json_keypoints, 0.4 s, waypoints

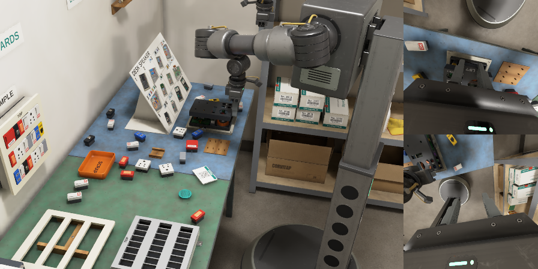R 400 -256 325, 0 0 -100, 27 -96 0, 52. L 406 -47 78, 0 1 -100, -26 96 1, 29. Base. Camera -215 1427 1045, 38 -73 -56, -88 -47 2
{"right": {"points": [399.7, -255.7, 445.0, 390.3, -221.3, 325.0, 409.5, -290.2, 325.1]}, "left": {"points": [405.7, -48.0, 197.7, 399.3, -23.5, 77.8, 412.1, -70.6, 77.5]}, "base": [0.0, 0.0, 0.000]}

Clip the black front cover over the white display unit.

{"right": {"points": [399.9, -254.3, 445.3, 390.4, -220.0, 325.2, 409.6, -288.9, 325.3]}, "left": {"points": [406.1, -47.9, 183.2, 403.8, -38.3, 63.2, 409.1, -57.6, 63.2]}, "base": [0.2, 0.0, 0.000]}
